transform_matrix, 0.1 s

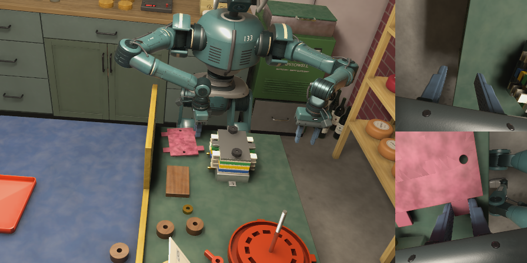R 343 -115 22, 0 1 -100, -99 -12 -1, 25. L 539 246 167, 1 0 -100, -7 -100 0, 45. Base. Camera 1625 -255 989, -80 9 -60, 3 99 11
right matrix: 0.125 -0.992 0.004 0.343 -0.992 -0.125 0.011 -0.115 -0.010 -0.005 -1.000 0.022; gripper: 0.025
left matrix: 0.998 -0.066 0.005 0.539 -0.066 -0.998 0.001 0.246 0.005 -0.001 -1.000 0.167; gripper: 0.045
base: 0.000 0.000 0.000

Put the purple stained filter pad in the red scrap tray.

right matrix: 0.125 -0.992 0.003 0.343 -0.992 -0.125 0.010 -0.115 -0.009 -0.005 -1.000 0.048; gripper: 0.017
left matrix: 0.998 -0.067 0.007 0.538 -0.067 -0.998 0.000 0.246 0.007 0.000 -1.000 0.168
